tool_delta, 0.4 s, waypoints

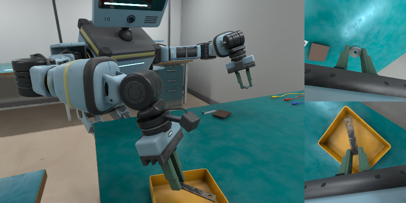R 46 289 309, 33 93 -17, -47 0 -89, 15. L 421 217 801, 30 93 -24, 81 -38 -44, 26. Base. Camera 348, -1 34 94, 100 2 0

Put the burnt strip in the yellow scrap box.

R488500530500500501492 L500500500500500500491
